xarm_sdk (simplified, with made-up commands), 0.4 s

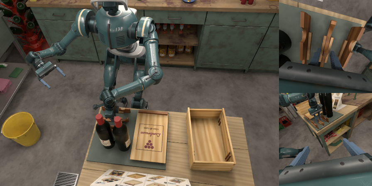R 464 -261 171, 29 82 -50, 94 -33 0, 110. L 549 144 42, 0 1 -100, -99 -16 0, 32. Base. Camera 1136 562 1158, -57 -23 -79, -30 95 -5
right.set_servo_cartesian([463.8, -261.2, 171.1, 179.9, -59.9, 70.6])
right.set_gripper_position(850)
left.set_servo_cartesian([548.6, 143.7, 42.3, 179.8, 0.4, -80.6])
left.set_gripper_position(245)
base.move(0.0, 0.0, 0.0)

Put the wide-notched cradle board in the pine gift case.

right.set_servo_cartesian([463.6, -261.1, 171.2, 179.9, -59.9, 70.6])
left.set_servo_cartesian([548.6, 143.8, 39.0, 179.9, 0.3, -80.6])
left.set_gripper_position(0)
base.move(0.1, -0.1, 0.0)
